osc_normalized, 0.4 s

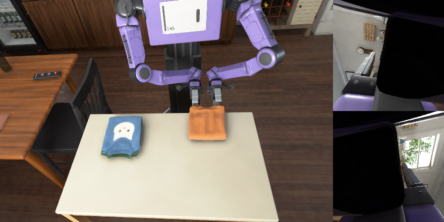R 311 33 36, 99 -8 -12, 12 -1 99, 74. L 321 146 42, 99 -8 -7, -7 1 -100, 74. Base. Camera 1061 -52 894, -65 -6 -76, 2 100 -9

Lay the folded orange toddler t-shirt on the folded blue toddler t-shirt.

[0.001, 0.000, -0.027, 0.000, 0.000, 0.000, 0.39, 0.001, 0.000, -0.038, 0.009, 0.015, 0.000, 0.53, 0.000, 0.000, 0.000]
